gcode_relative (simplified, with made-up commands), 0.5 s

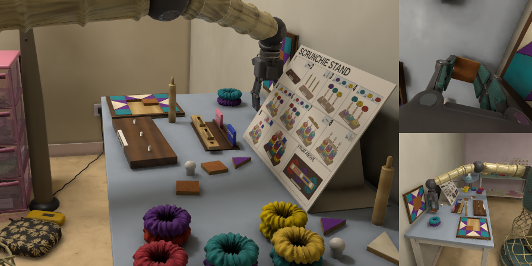R 1024 -166 46, 0 0 -100, 92 -38 0, 49. Base. Camera 110 -1238 474, 49 79 -36, 85 -52 3

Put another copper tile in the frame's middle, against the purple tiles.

G91 G1 X-88.5 Y78.9 Z22.1 A-1.4 B-0.7 C2.0 S45.7
